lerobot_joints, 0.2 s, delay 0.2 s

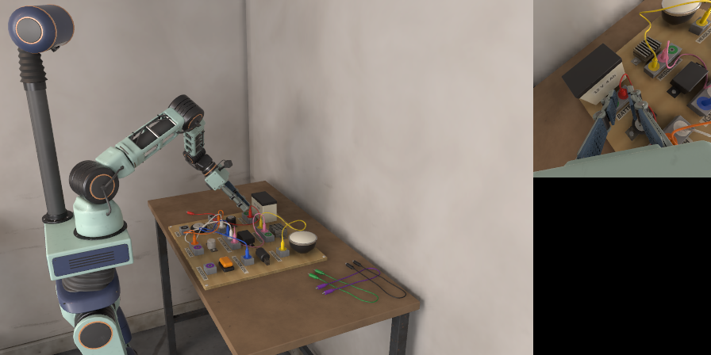R joints -19 63 39 87 88 -69 -50, 591 295 87, 57 -33 -75, -50 -87 0, 22. Torso joints 452. Base. Camera -58 -1404 873, 38 86 -35, 91 -41 -1
{"j1.pos": -18.7, "j2.pos": 63.3, "j3.pos": 38.7, "j4.pos": 86.7, "j5.pos": 88.0, "j6.pos": -68.5, "j7.pos": -49.9, "grip.pos": 16, "t1.pos": 451.7, "forward.pos": 0.0, "left.pos": 0.0, "turn_left.pos": 0.0}

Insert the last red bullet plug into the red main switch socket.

{"j1.pos": -12.3, "j2.pos": 55.5, "j3.pos": 46.9, "j4.pos": 85.2, "j5.pos": 101.5, "j6.pos": -69.7, "j7.pos": -64.2, "grip.pos": 16, "t1.pos": 451.7, "forward.pos": 0.2, "left.pos": 0.0, "turn_left.pos": 0.0}
